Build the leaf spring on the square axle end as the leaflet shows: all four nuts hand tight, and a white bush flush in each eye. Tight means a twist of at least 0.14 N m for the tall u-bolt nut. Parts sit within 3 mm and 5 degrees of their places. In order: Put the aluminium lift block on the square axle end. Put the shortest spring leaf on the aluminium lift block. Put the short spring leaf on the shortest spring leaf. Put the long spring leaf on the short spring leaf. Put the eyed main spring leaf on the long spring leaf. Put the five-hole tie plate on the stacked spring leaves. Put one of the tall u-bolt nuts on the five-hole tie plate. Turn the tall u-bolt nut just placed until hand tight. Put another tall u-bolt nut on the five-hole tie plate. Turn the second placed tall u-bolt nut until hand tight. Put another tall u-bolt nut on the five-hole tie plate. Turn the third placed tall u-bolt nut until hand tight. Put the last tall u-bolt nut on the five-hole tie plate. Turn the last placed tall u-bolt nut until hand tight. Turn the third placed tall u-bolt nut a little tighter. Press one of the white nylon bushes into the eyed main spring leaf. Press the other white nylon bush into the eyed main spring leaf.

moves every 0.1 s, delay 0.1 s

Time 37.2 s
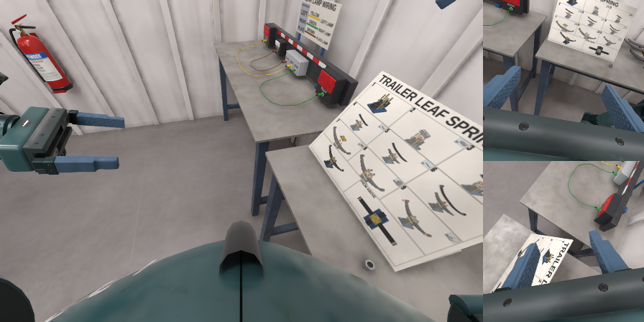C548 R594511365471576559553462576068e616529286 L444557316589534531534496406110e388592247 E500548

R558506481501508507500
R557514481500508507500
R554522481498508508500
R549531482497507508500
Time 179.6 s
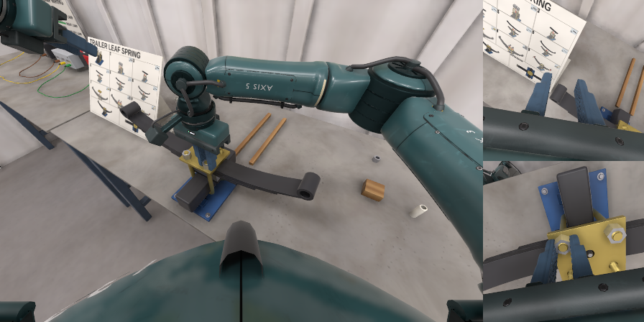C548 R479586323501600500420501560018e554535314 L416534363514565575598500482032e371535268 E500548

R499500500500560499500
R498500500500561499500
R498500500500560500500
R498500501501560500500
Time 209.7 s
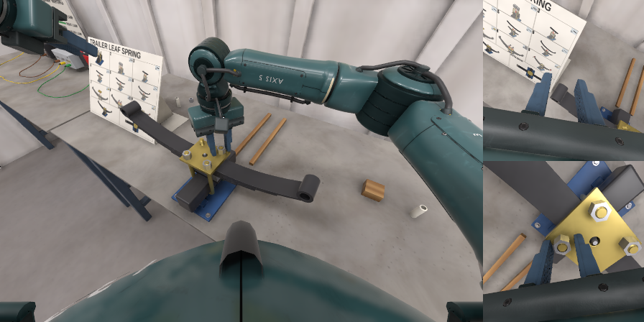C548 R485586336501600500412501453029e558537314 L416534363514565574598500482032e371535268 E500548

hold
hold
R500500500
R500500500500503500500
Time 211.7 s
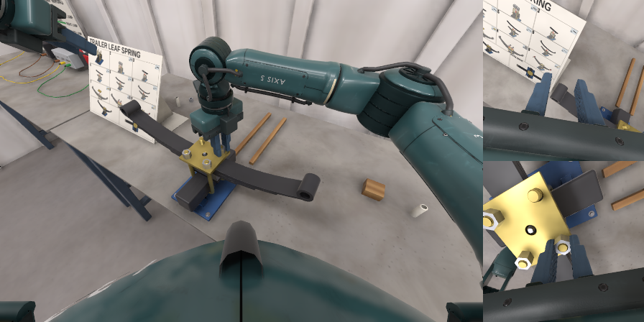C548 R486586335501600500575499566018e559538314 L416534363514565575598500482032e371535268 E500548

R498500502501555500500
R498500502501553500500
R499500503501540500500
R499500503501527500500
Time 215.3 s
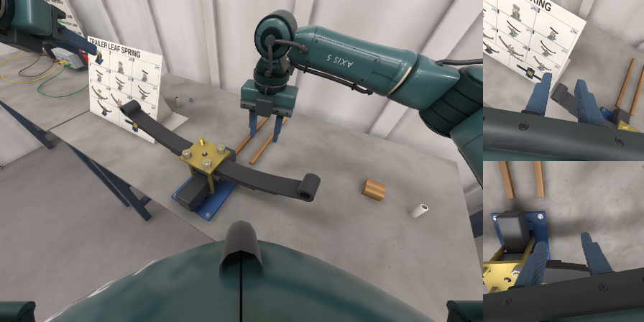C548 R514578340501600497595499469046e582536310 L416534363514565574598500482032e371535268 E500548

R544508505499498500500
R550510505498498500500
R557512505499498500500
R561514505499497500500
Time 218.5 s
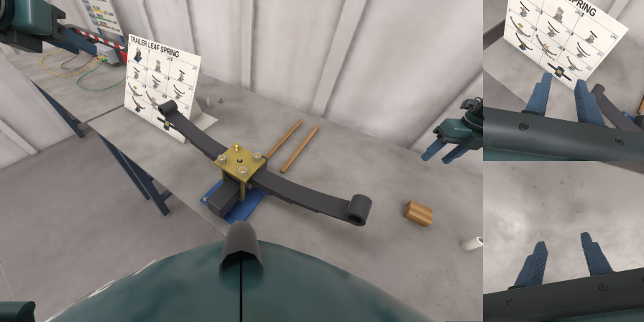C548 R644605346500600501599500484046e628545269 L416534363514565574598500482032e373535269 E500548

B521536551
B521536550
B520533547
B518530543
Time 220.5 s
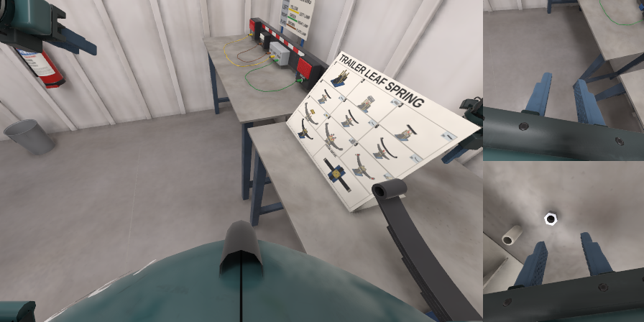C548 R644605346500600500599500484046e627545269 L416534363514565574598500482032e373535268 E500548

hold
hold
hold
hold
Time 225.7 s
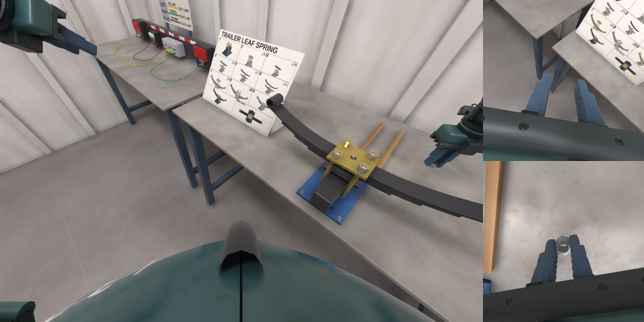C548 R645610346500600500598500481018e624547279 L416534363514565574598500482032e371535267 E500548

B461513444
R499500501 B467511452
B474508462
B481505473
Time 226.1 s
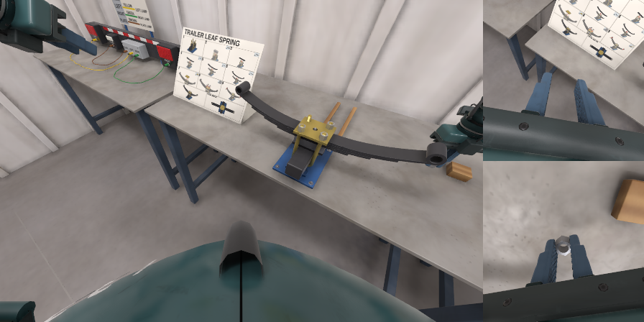C548 R645609346500600500598500481018e624547277 L416534363514565575598500482032e371535268 E500548

B490502485
hold
hold
hold
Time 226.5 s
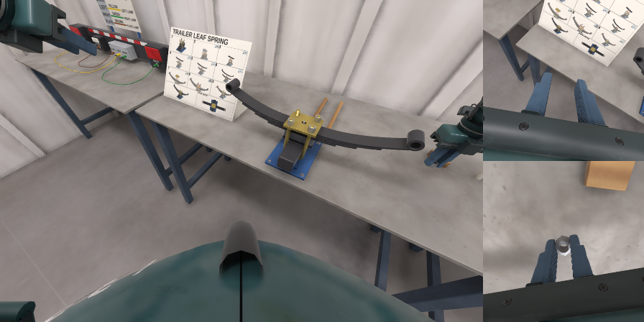C548 R645610346500600500598500481018e624547273 L416534363514565575598500482032e371535268 E500548

hold
hold
hold
hold
R497498502500496500500
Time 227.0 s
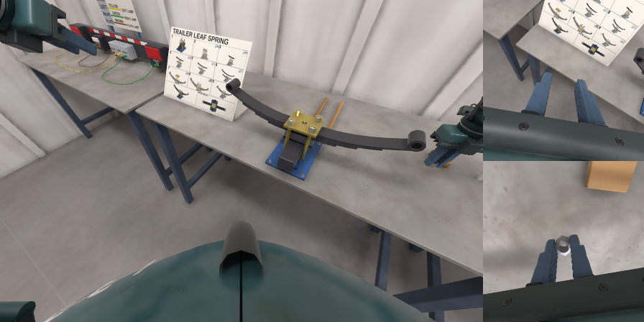C548 R645610346500600499598500481018e624547274 L416534363514565574598500482032e371535268 E500548

R493496505500492501500
R485493510500485501500
R479491514499478501500
R473488517499471502500
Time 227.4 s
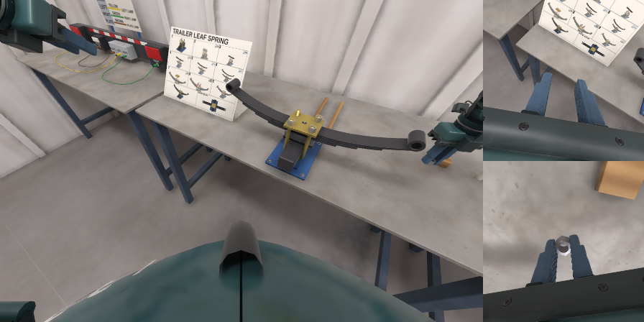C548 R642608348499600499600501493018e623546275 L416534363514565574598500482032e371535268 E500548

R471486518500467502500
R469486518500466502500
R468486519500466502500
R468486518500466502500
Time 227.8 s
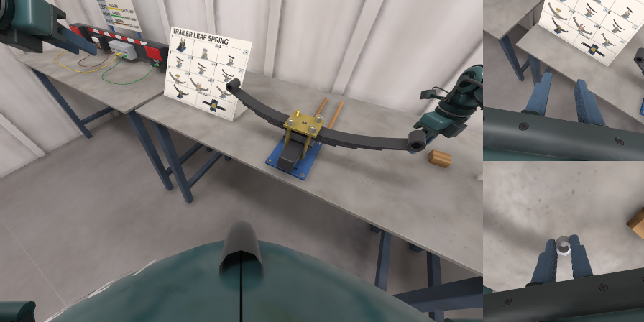C548 R630602355497600497592504539018e619545282 L416534363514565574598500482032e371535268 E500548

R468486517500466502500
R467486516500466502500
R467486516500466502500
R467485515501466501500
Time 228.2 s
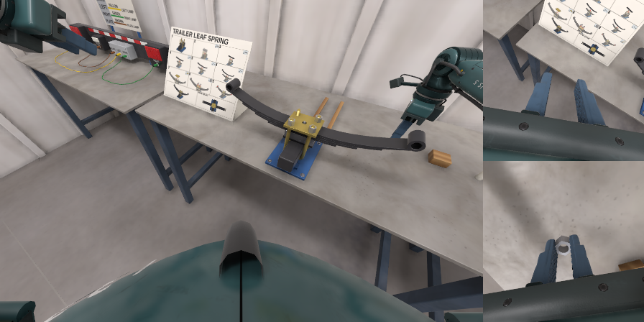C548 R616596363496600495560506579018e613543290 L416534363514565574598500482032e371535268 E500548

R466484514501465501500
R465484513501465502500
R465484513501466502500
R464484512502466501500
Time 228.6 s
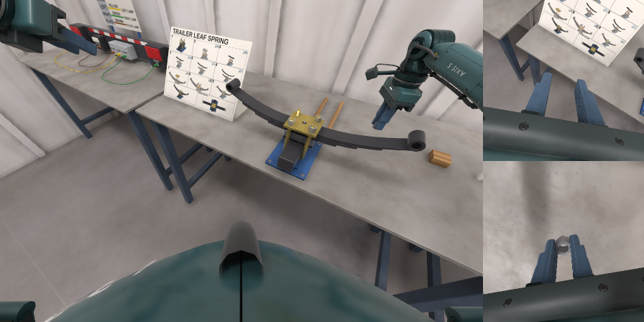C548 R601589369497600494513506599018e606540296 L416534363514565574598500482032e371535268 E500548

R464484511502466501500
R464484510502466501500
R463485509501466501500
R462486509501465501500
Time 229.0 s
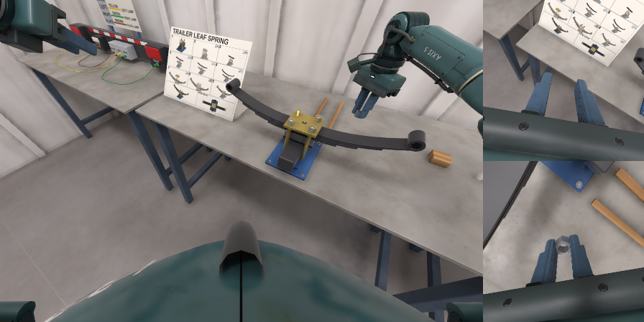C548 R586582374498600495463504593018e599537302 L416534363514565574598500482032e371535268 E500548

R462487508502466501500
R462489508503466501500
R461491507503466500500
R461494507502466500500
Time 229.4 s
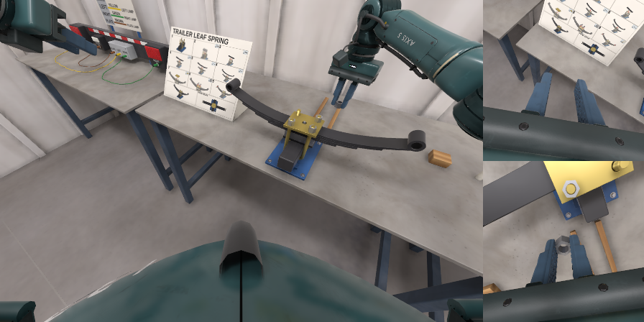C548 R569576377499600497421501562018e590534307 L416534363514565574598500482032e371535268 E500548

R461496507502466501500
R464499506502470501500
R469501505502474500500
R479501504501481500500
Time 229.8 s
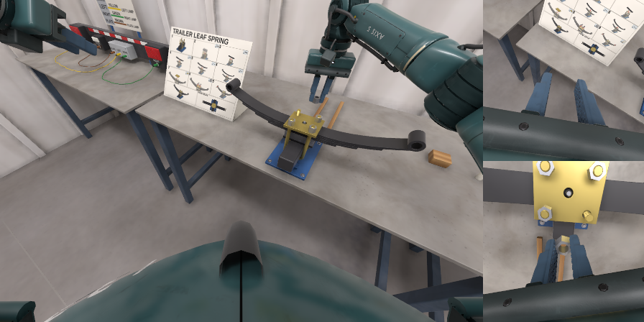C548 R553575380500600499402500517018e580532310 L416534363514565574598500482032e371535268 E500548

R487501502501489500500
R494501501501495500500
hold
R500500500
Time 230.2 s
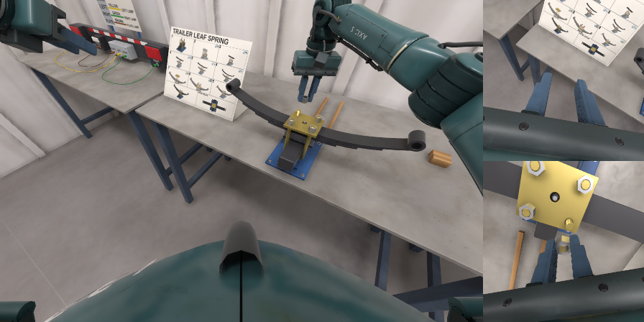C548 R546575381500600501400500498018e576532312 L416534363514565574598500482032e371535268 E500548

hold
R500500499
R498502497499500500500
R495504495498500500500
R493506494
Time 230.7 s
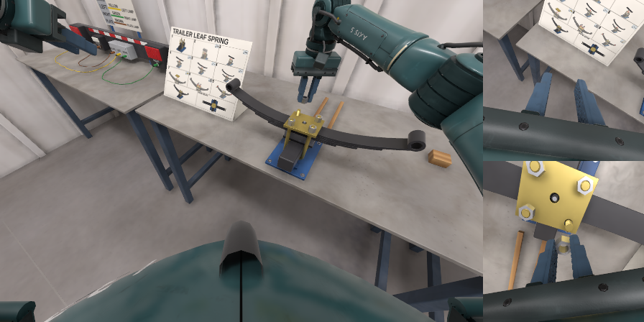C548 R546575380500600500400500497018e576533312 L416534363514565574598500482032e371535268 E500548

R493508493499500499500
R497508495
R499506498499500500500
hold
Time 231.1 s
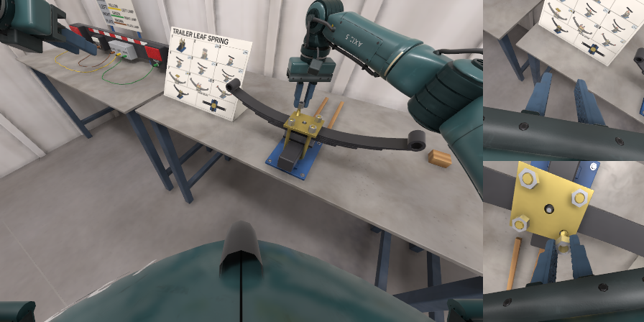C548 R544579378501600498400501497018e577534311 L416534363514565574598500482032e371535268 E500548

hold
hold
R500501501
R500503501
R499506500
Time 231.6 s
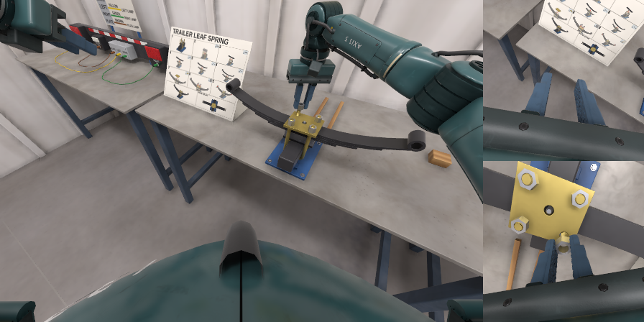C548 R543579378501600498400501497018e576535312 L416534363514565574598500482032e371535268 E500548

R499506500
R500506500
R500506500
R500506500
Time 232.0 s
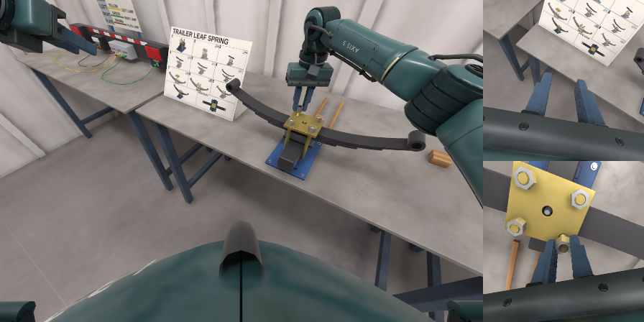C548 R543582378501600498400501497018e576536312 L416534363514565574598500482032e371535268 E500548

R500505500
hold
R500502501
hold
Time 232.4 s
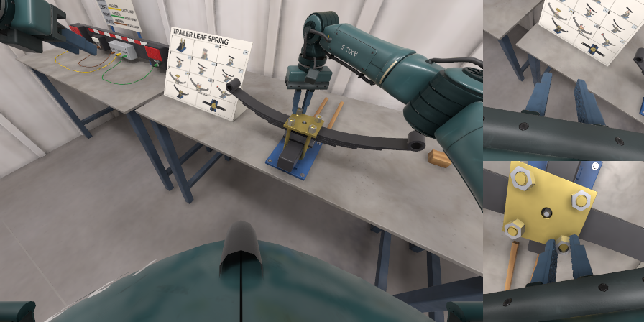C548 R543583378501600498400501497018e577537312 L416534363514565575598500482032e371535268 E500548

hold
R500502501500524499500
R500502501500547499500
R500502501500557499500
R500502501500558498500
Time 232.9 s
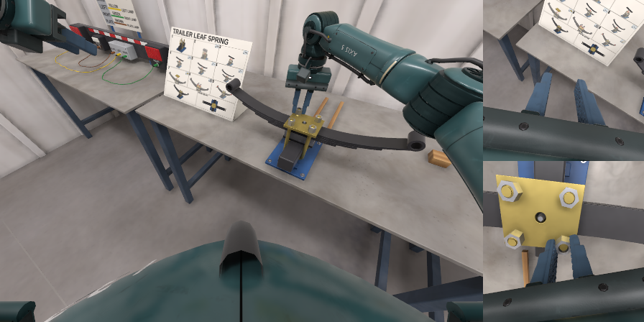C548 R543584378501600498405501530018e577537312 L416534363514565575598500482032e371535268 E500548

R500502501499558498500
R500502501499558498500
R500502501500558498500
R500502502500557498500
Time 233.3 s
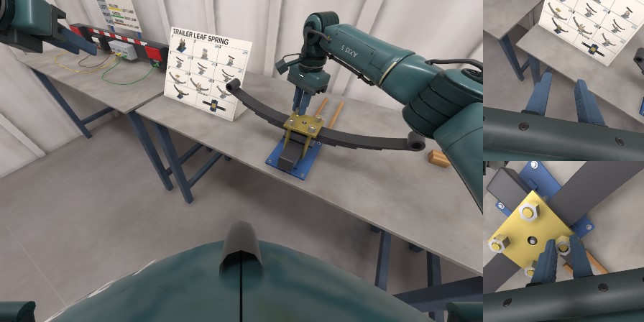C548 R543584378500600498460502592018e577537312 L416534363514565575598500482032e371535268 E500548

R500502502499558498500
R500502502499558498500
R500502502499557498500
R500502502500557498500
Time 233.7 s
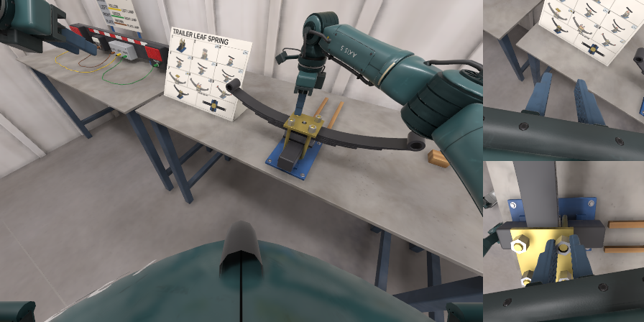C548 R543584378501600498542502591019e576538312 L416534363514565575598500482032e371535268 E500548

R500502502500558499500
R501502502500558499500
R501502502500558498500
R501502502499558498500
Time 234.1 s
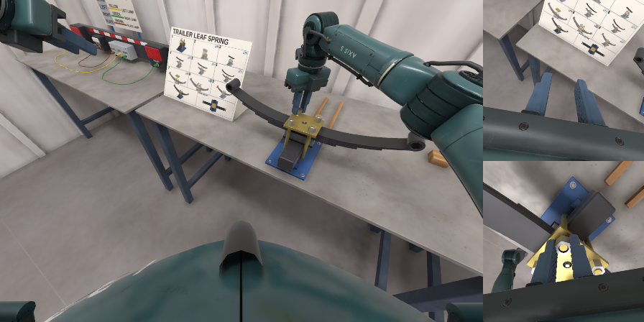C548 R543584378501600498596500529018e576538312 L416534363514565575598500482032e371535268 E500548

R501502502500558498500
R501502502500558498500
R501502502500558498500
R501502501500558498500
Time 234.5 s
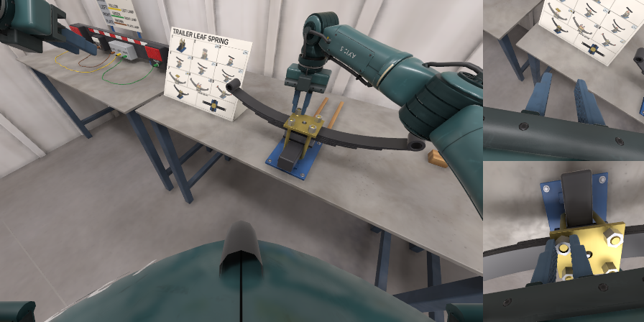C548 R543584378500600498585498447018e576538312 L416534363514565575598500482032e371535268 E500548

R502502501500558498500
R501502501499557498500
R501502501499558497500
R501502501499554498500
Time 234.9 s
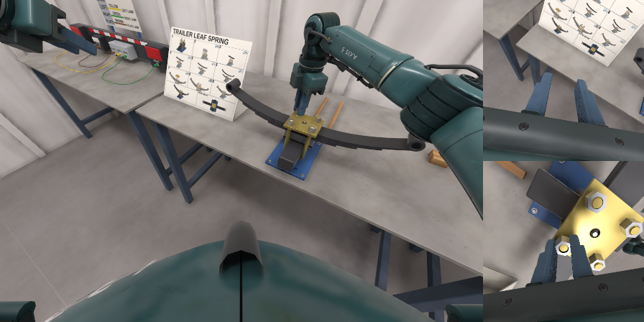C548 R543584378500600498516498401018e577539312 L416534363514565575598500482032e371535268 E500548

R501502501499535499500
R501502501500513499511
hold
R501501501499496500500
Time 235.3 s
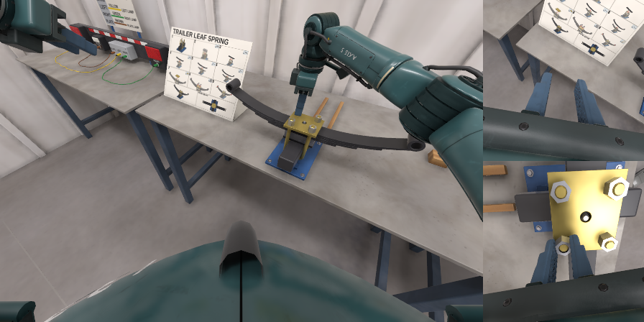C548 R543584378501600499465499406022e577539312 L416534363514565575598500482032e371535268 E500548

R500499500499476501500
R499499500500454501500
R500500501501443501500
R500500501501442501500
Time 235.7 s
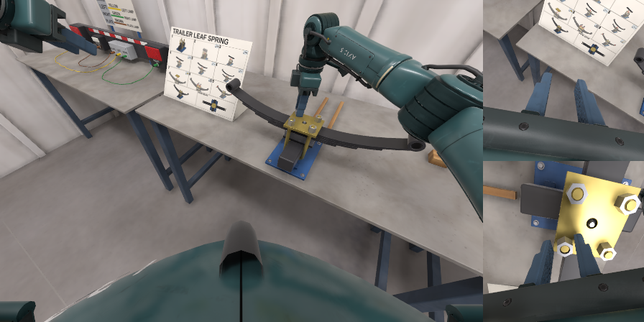C548 R544584378501600498499498400030e576539312 L416534363514565574598500482032e371535268 E500548

R500500500500442501500
R500500500500442502500
R499500500500441502500
R500500500500441501500
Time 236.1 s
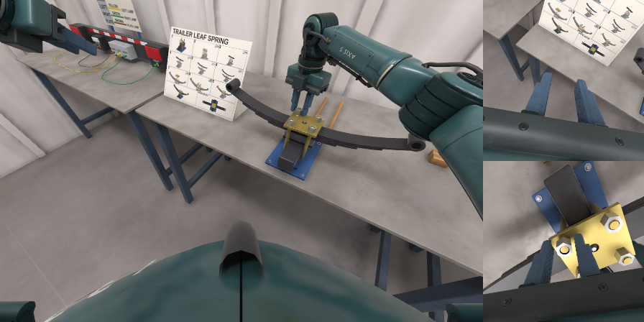C548 R543584378501600498576498435030e576538312 L416534363514565574598500482032e371535268 E500548

R499500500500441501500
R499500501501442502500
R499500500501442502500
R500500500500441501500
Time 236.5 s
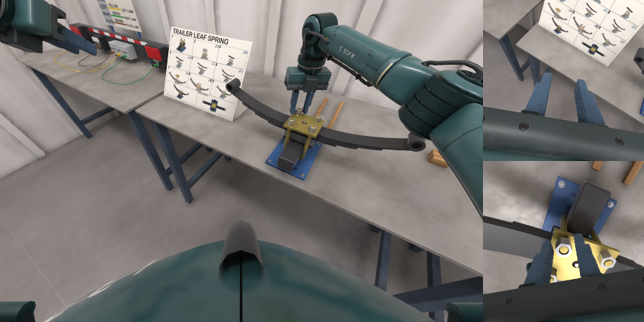C548 R543584379501600498599499516030e576538312 L416534363514565574598500482032e371535268 E500548

R500500500500441501500
R499500500500441502500
R500500499500442502500
R500500499500442502500
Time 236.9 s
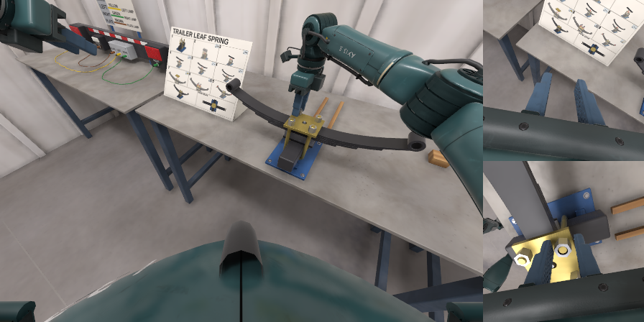C548 R543584378501600498551501586030e576537312 L416534363514565574598500482032e371535268 E500548

R500500500501442502500
R500500500501441502500
R500500499500441501500
R500500499500441501500
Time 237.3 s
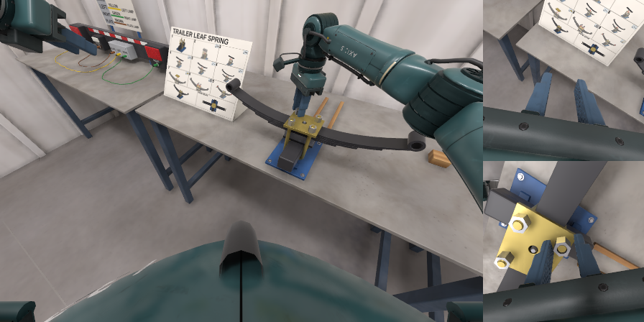C548 R543584378500600498467502594030e577537312 L416534363514565574598500482032e371535268 E500548

R500500499500441501500
R501500500500442501500
R501500500500442502500
R500500500500446502500
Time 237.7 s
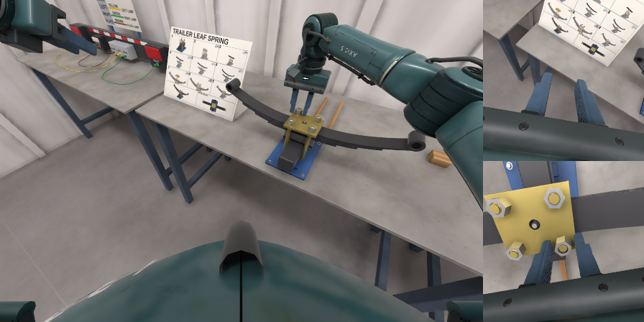C548 R543584378501600498406502535030e577536312 L416534363514565574598500482032e371535268 E500548

R500500500500466501500
R500500500500488500471
hold
R500500500500504500500
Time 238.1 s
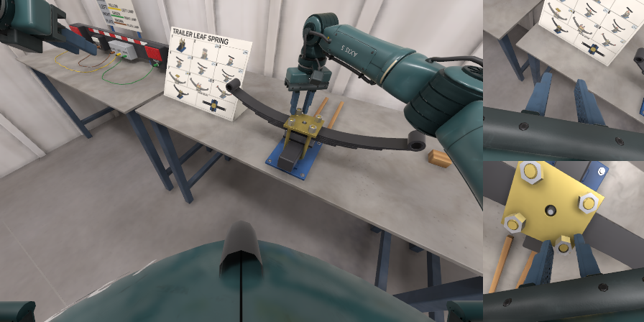C548 R543584378501600497401500483028e577536312 L416534363514565574598500482032e371535268 E500548

R500500500500524499500
R500500500500546499500
R500500500500557498500
R499500500500559498500
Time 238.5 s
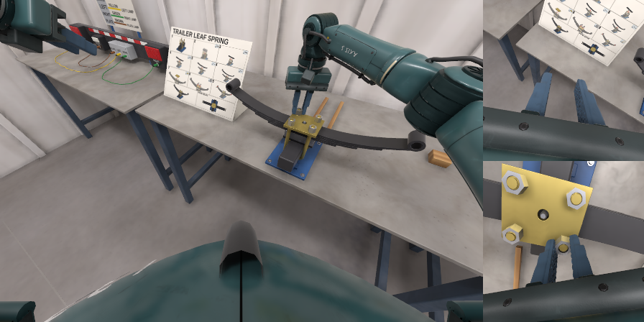C548 R543584378501600498402501518018e577536311 L416534363514565574598500482032e371535268 E500548

R499500500500559498500
R499500501500558498500
R499500501499558498500
R499500501499559499500
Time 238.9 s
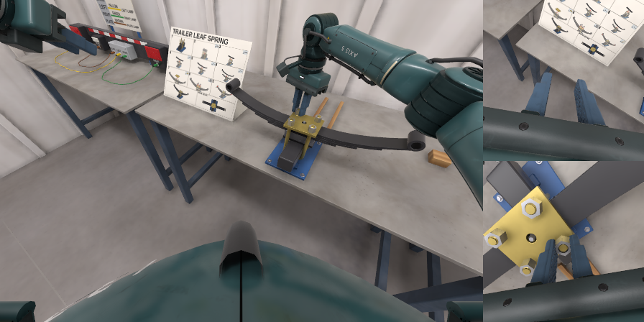C548 R543584378501600498450502587018e577537312 L416534363514565575598500482032e371535268 E500548

R499500501500559498500
R499500502500558498500e497504501
R499500502499558498500
R499500502500559499500
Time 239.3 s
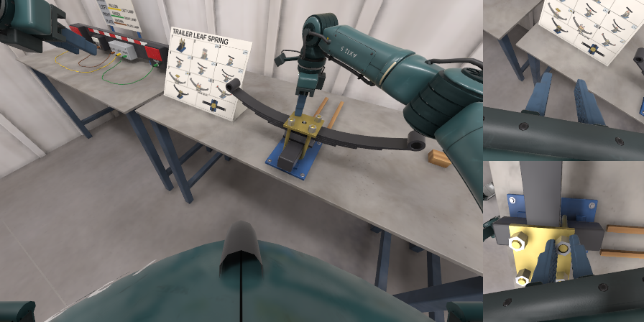C548 R543584378501600498534501594019e576537312 L416533363514565575598500482032e371535268 E500548

R500500503500559499500
R500500503500559499500
R500500503500559498500
R501500503500558498500
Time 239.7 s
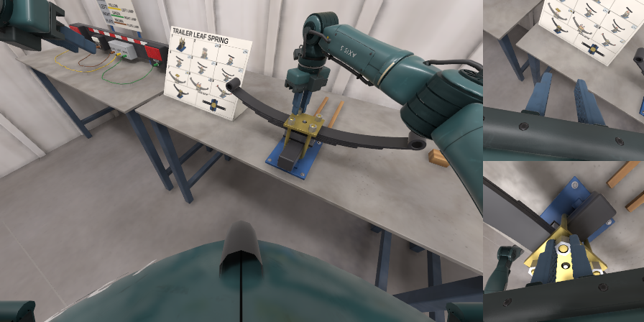C548 R543584378501600497594500534018e576538312 L416533363514565575598500482032e371534269 E500548

R501500503501559498500
R501500502501559498500
R502500502500559498500
R502500502500559498500
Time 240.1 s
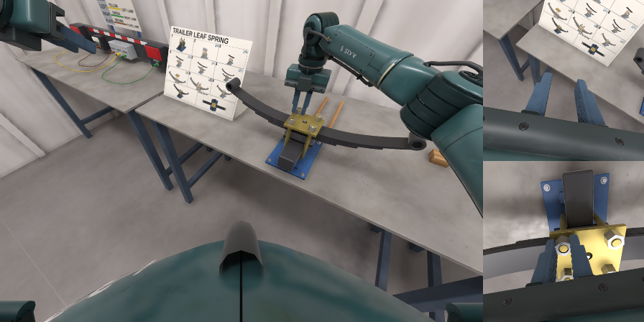C548 R543584378500600498586499450018e576538312 L416533363514565575598500482032e371534268 E500548

R502500502500559497500
R502500501499558497500
R502500501499559497500
R502500501499555498500
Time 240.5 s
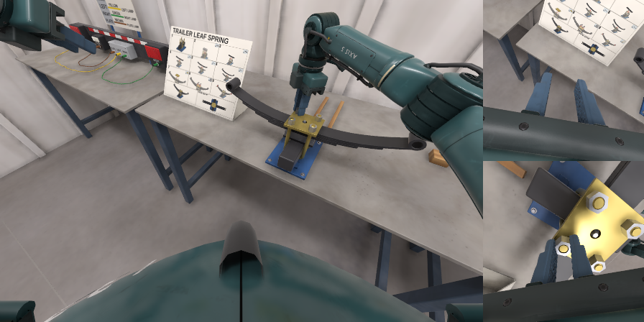C548 R543584378500600498518498402018e577539312 L416533363514565575598500482032e371534268 E500548

R502500501500535498500
R502500501500513499500
hold
hold
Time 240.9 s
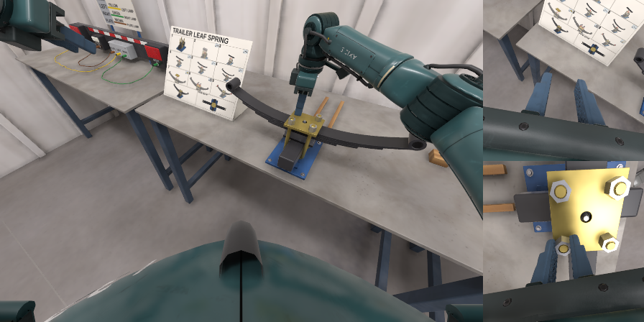C548 R543584378500600498465499406018e577539312 L416533363514565575598500482032e371534268 E500548

R500500500500500500500
hold
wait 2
R500500500500500500511
R501500501
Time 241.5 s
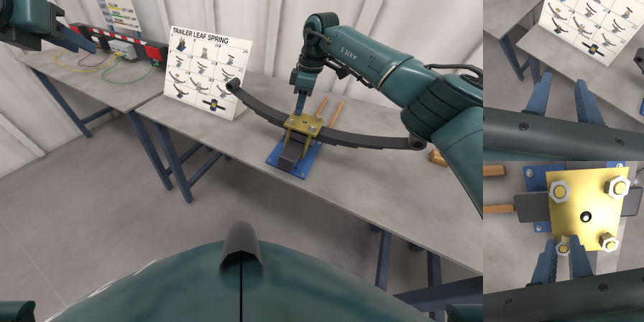C548 R543584378501600498465499406018e577539311 L416533363514565574598500482032e371534268 E500548

R502500501499499500500
hold
R500500500500498500500
R500500500500481500500
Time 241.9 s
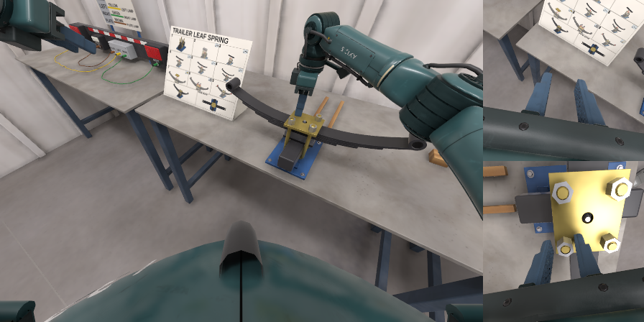C548 R544584378501600498465498406029e576539312 L416533363514565574598500482032e371534268 E500548

R500500501500458501500
R499500501501444501500
R500500501501441501500
R500500500500442501500
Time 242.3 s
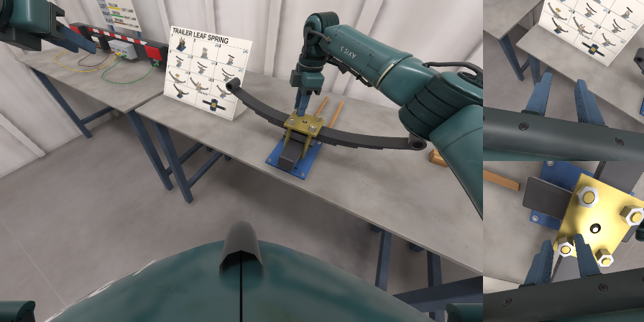C548 R543584378501600498517498401029e576538312 L416533363514565574598500482032e371534268 E500548

R499500500500442502500
R499500501500441502500
R500499501500441502500
R499499500501441501500
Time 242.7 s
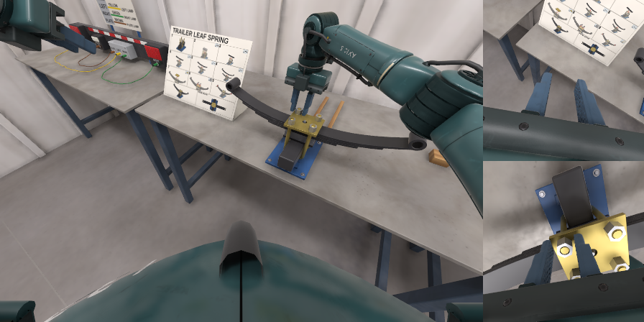C548 R543584379501600498586498449029e576538312 L416533363514565574598500482032e371534268 E500548

R500500500501442501500
R500500500500442502500
R499500500500442502500
R499500500501441501500
